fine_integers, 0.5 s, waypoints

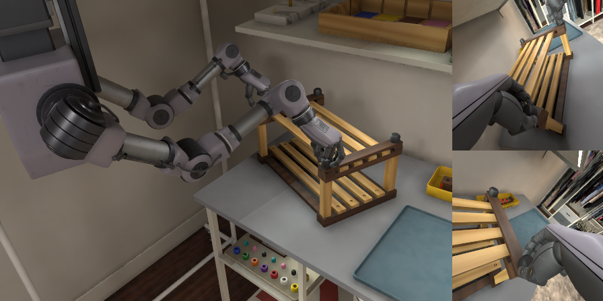R 652 -203 234, 0 1 -100, 60 -80 -1, 20, tips 16 30 124, 22 64 125, 5 66 126, -12 41 57, -27 38 52. L 652 194 233, 1 1 -100, -71 71 0, 20, tips 16 -29 124, 22 -64 125, 5 -66 125, -12 -41 57, -28 -39 52. Base. Camera 48 -1013 924, 30 79 -54, 90 -41 -11
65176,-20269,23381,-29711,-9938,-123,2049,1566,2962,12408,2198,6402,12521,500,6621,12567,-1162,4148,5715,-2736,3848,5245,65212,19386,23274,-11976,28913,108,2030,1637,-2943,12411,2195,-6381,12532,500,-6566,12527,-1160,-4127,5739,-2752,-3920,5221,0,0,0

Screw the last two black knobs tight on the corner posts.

65034,-20314,23389,-30696,-6626,-15,2382,1561,2792,12407,2209,6619,12521,500,6827,12589,-1162,4148,5815,-2714,3858,5232,65156,19387,23270,-8751,30117,46,2362,1657,-2733,12434,2205,-6581,12520,500,-6675,12529,-1160,-4127,5839,-2729,-3927,5208,50,8,0
